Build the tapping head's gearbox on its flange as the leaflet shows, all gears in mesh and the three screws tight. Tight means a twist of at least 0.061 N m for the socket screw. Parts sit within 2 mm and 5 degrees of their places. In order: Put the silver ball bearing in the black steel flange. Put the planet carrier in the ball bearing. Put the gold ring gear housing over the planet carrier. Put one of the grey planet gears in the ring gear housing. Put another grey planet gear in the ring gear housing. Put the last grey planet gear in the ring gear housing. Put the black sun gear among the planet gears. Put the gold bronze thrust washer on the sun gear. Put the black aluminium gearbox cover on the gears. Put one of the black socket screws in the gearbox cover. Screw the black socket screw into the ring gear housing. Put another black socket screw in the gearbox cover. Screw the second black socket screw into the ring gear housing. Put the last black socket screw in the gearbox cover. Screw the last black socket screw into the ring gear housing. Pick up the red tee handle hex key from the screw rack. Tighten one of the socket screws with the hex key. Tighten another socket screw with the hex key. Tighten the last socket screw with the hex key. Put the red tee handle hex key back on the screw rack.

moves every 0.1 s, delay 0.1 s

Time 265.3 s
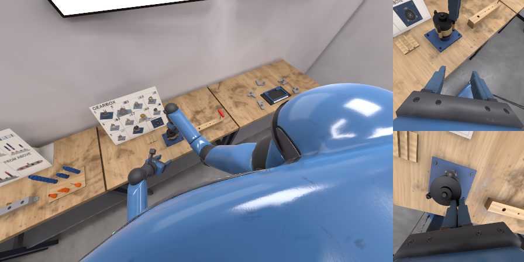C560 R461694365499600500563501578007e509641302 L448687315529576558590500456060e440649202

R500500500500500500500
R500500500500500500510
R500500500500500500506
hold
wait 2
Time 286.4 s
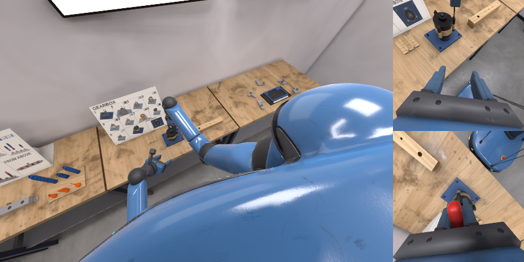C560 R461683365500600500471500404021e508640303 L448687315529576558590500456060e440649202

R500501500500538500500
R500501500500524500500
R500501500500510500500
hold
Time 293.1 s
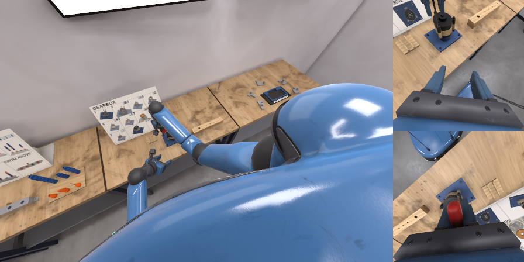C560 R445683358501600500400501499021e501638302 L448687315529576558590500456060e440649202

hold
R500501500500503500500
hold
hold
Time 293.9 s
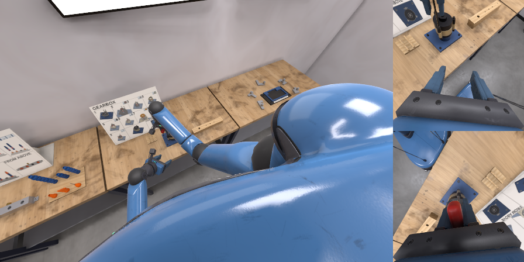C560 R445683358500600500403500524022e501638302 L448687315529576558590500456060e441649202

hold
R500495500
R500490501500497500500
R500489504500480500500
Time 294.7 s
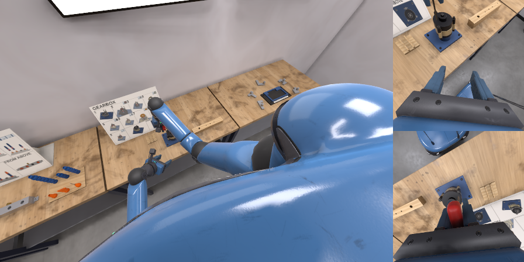C560 R445678360500600500402500481022e500636304 L448687315529576558590500456060e441649202

R500499508500450500500
R500499508500449500500
R501499509500449500500
R501500509501450500500
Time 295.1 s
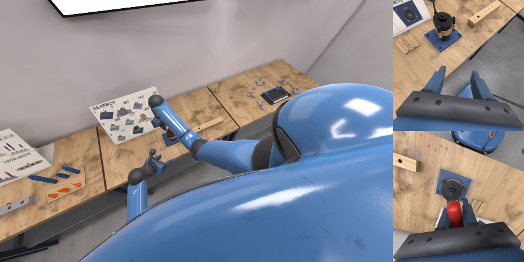C560 R446677363500600500442500418022e499635307 L448687315529576558590500456060e440649202

R500500508501450500500
R500500508500449500500
R501500509500449500500
R501501508500450500500
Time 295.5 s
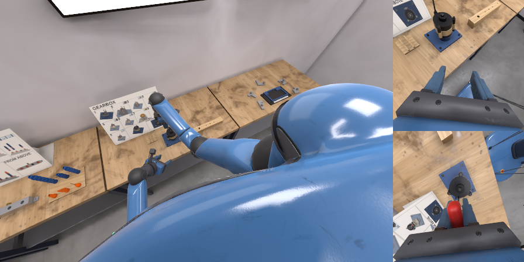C560 R446678368500600500526500403022e498633309 L448687315529576558590500456060e441649202

R500500508500450500500
R500500509500449500500
R501501509500449500500
R501503507500452500500
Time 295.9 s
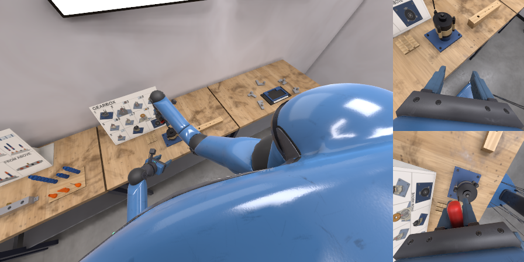C560 R446678372500600500586500449022e498631312 L448687315529576558590500456060e441649202

R500503507500458501500
R500502505500469501500
R501502503501481500500
R501502501501491500500
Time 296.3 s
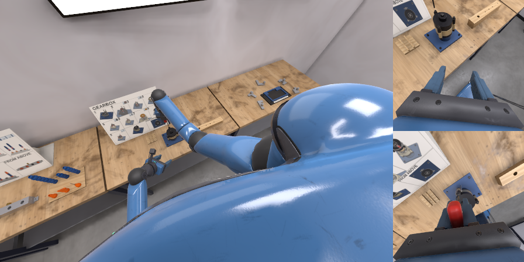C560 R446679375499600500600501508022e497630314 L448687315529576558590500456060e441649201

R500501500500497500500
hold
R500500500
hold
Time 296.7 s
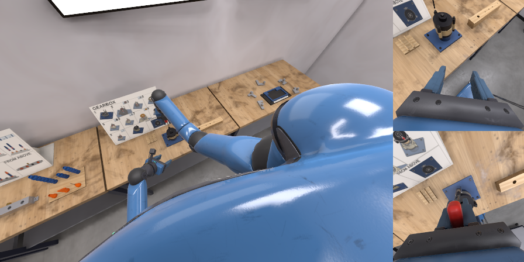C560 R446680375500600500599500517021e497630314 L448687315529576558590500456060e441649202

hold
R500502499
R500505499
R500507500
R500506500
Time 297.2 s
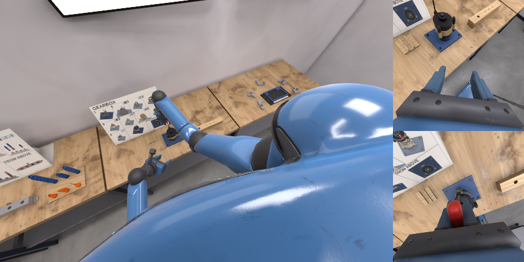C560 R446682375500600500599500517021e497630314 L448687315529576558590500456060e441649202

R500503500
hold
hold
R500501500500523500500
R500501500500546500500
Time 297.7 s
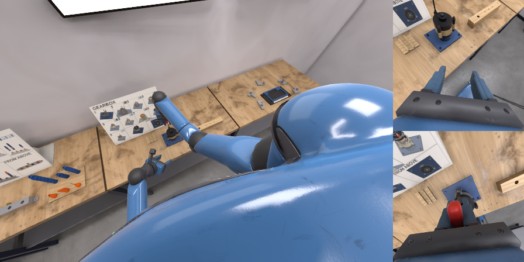C560 R446683375500600500599500517021e497630314 L448687315529576558590500456060e440649202

R500501500500554500500
R500501500500555500500
R500501500500555500500
R500501500500555500500
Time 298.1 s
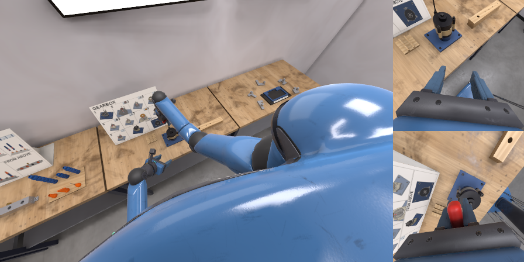C560 R447683375500600500583500444021e497630314 L448687315529576558590500456060e440649202

R500501500500555500500
R499501500500555501500
R499501500500555501500
R499501500500555500500
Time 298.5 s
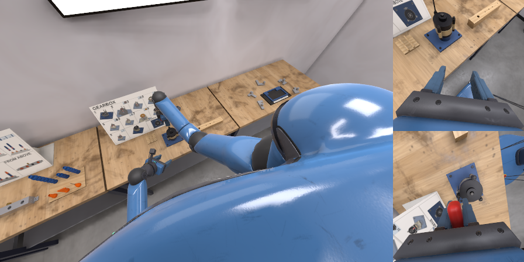C560 R447683375500600500515500401021e497630314 L448687315529576558590500456060e440649202

R499501500500554500500
R500501500500554501500
R500501500500555501500
R499501500500555500500
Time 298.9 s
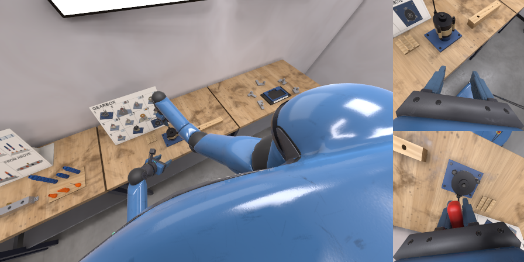C560 R447683375500600500437500422021e497630314 L448687315529576558590500456060e440649202

R499501500500555500500
R500501500500555501500
R500501500500555501500
R500501500500552500500
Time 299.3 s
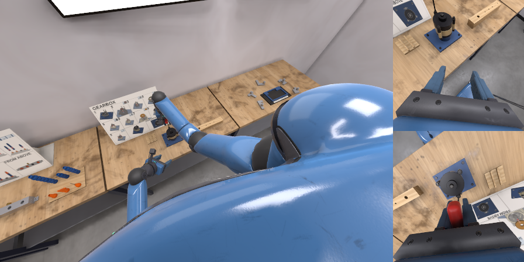C560 R446683375500600500400500494022e497630314 L448687315529576558590500456060e440649202

R500501500500533500500
hold
R500501500500503500500
hold
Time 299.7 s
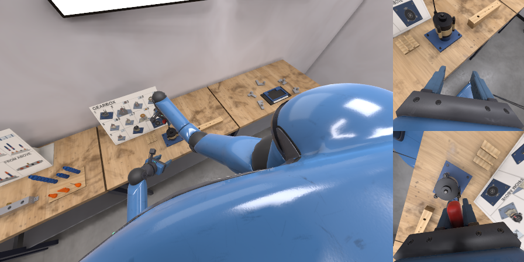C560 R447683375500600500409500541022e497630314 L448687315529576558590500456060e440649202

R500501500500500500500
R500500500500492500500
R500499500500486500500
R500499500500489500500
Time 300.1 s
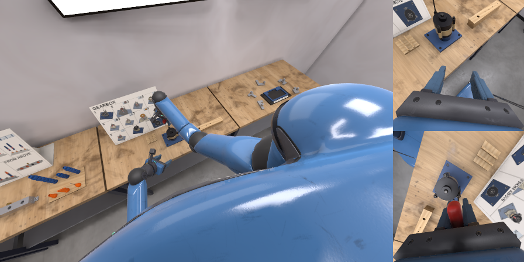C560 R447683375500600500407500538022e497630314 L448687315529576558590500456060e440649202

hold
hold
R500495500
R503490501500499500500
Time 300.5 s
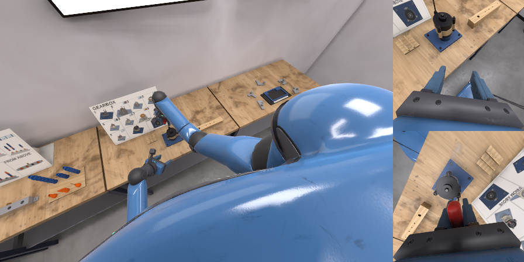C560 R447683375500600500404500528022e498630314 L448687315529576558590500456060e441649202

R519490506500496500500
R536493511500492500500
R547500514500490500500
R551505515500489499500
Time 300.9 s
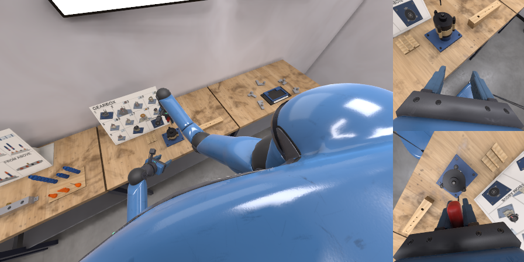C560 R455679377500600500402500522022e502632314 L448687315529576558590500456060e441649202

R552508515500489499500
R551508515500489500500
R550508515500489500500
R550507515500489499500
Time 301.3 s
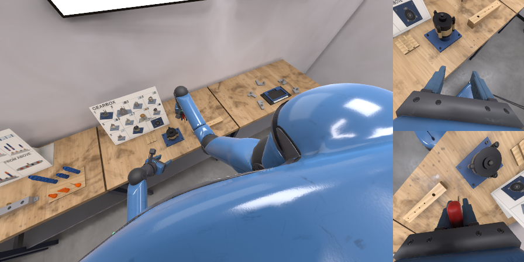C560 R477682384499600500400499505022e512637313 L448687315529576558590500456060e440649201

R550508515500489499500
R551508515500489500500
R552508515500488500500
R551508516501488499500
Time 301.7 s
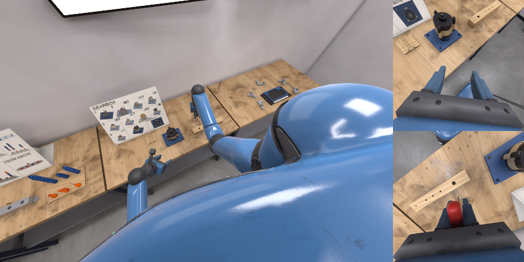C560 R500685390500600500401499488022e522638314 L448687315529576558590500456060e441649202

R550507516501489499500
R551507515500489499500
R550507515500489500500
R548507514500490500500
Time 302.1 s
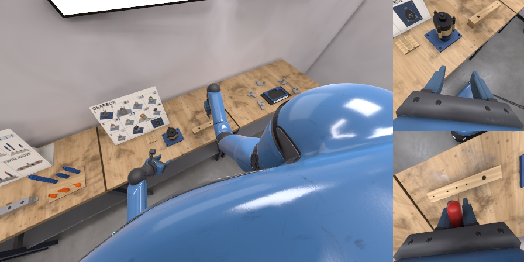C560 R523689396500600500404500471022e530637317 L448687315529576558590500456060e440649202

R538507511501492500500
R527507508501494499500
R515506505500496499500
R506504502
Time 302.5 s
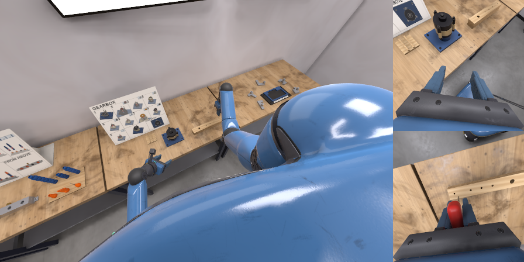C560 R540693401500600500409500459022e536635321 L448687315529576558590500456060e440649201

R502502501
R501501500
hold
hold
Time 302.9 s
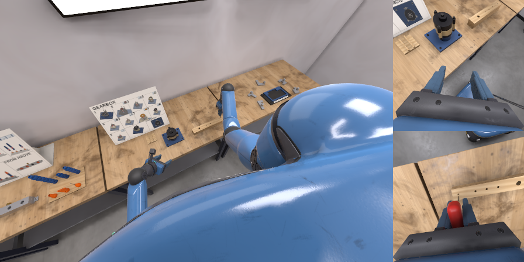C560 R542694402500600500410500457022e538634322 L448687315529576558590500456060e441649202

hold
hold
hold
R499504500
R500508500
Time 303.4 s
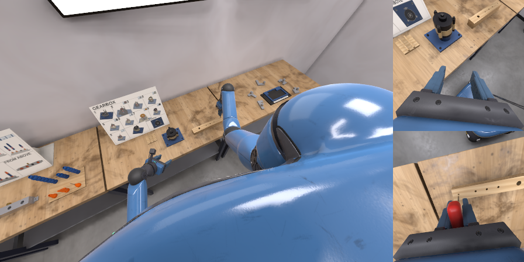C560 R542694402500600500409500457022e537634322 L448687315529576558590500456060e441649202

R500508500
R500508500
R500507500
R500505500
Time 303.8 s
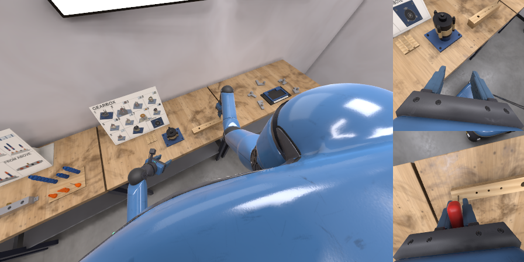C560 R542698402500600500409500457022e537634322 L448687315529576558590500456060e440649201

R500503500
hold
hold
R500504500
R500508500
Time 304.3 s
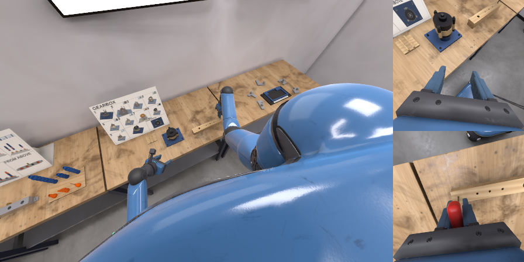C560 R542700402500600500409500457021e537634322 L448687315529576558590500456060e441649202

R500510500
R500511500
R500509500
R500507500
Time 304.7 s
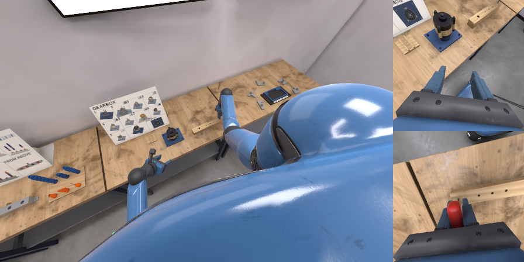C560 R542704402500600500409500457021e537633323 L448687315529576558590500456060e440649202

R500504500
hold
hold
R500500500500500500528
hold
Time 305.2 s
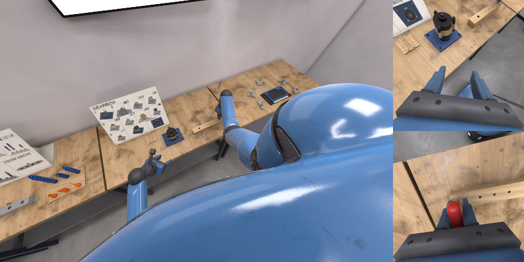C560 R542706402500600500409500457021e538633323 L448687315529576558590500456060e441649202

hold
hold
hold
hold
hold
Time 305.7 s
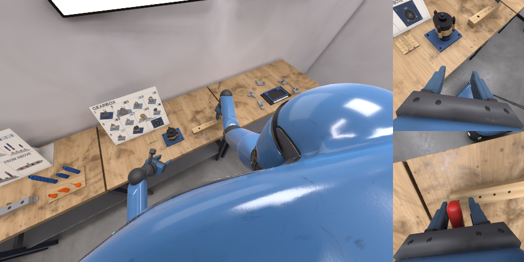C560 R542706402500600500409500457050e538633323 L448687315529576558590500456060e441649202

hold
R500494499
R500485499
R500472500
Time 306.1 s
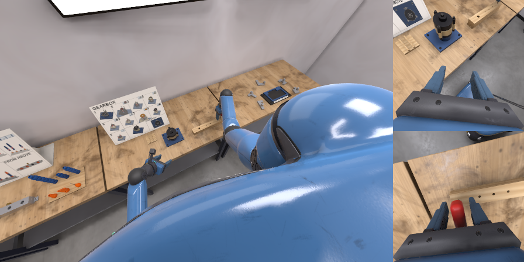C560 R542704402500600500409500457049e538633323 L448687315529576558590500456060e440649201

R500460500
R500457499505500500500
R500463496513500500500
R500471492518500499500
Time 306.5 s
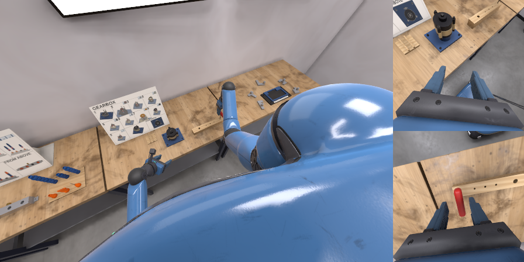C560 R542688402500600506409503458049e537635320 L448687315529576558590500456060e441649201

R500476491521500499500
R499479492521500499500
R500483494517500499500
R500489496512500500500
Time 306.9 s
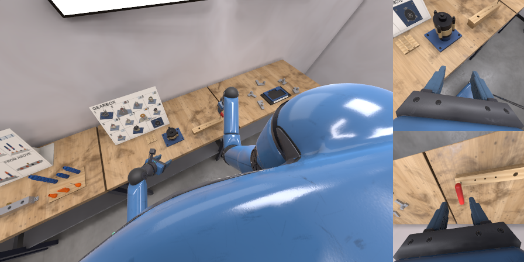C560 R542678399502595532410516460049e536645303 L448687315529576558590500456060e440649202

R500496499
hold
hold
hold
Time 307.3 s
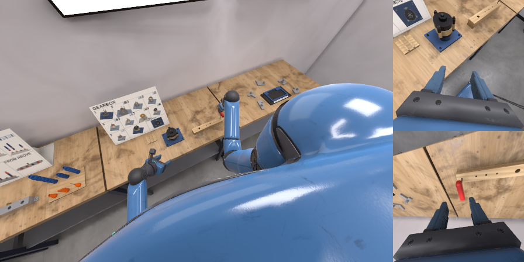C560 R542675398502591542410520462049e536647297 L448687315529576558590500456060e441649202

hold
hold
hold
hold
hold
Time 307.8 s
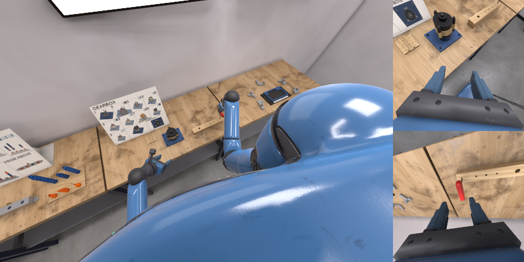C560 R542675398502591542410520462049e536647297 L448687315529576558590500456060e441649202

hold
hold
hold
hold
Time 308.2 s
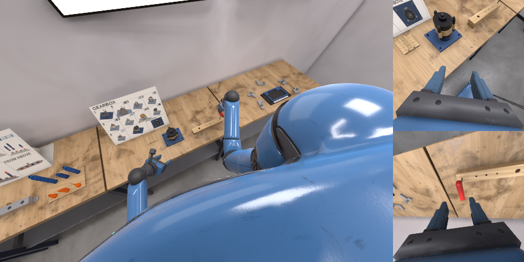C560 R542675397502591542410520462049e536647297 L448687315529576558590500456060e440649201

hold
hold
hold
hold
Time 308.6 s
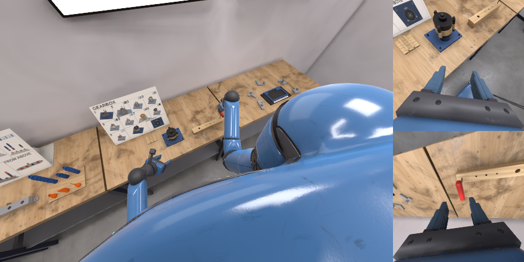C560 R542675398502591542410520462049e536647297 L448687315529576558590500456060e441649202

done
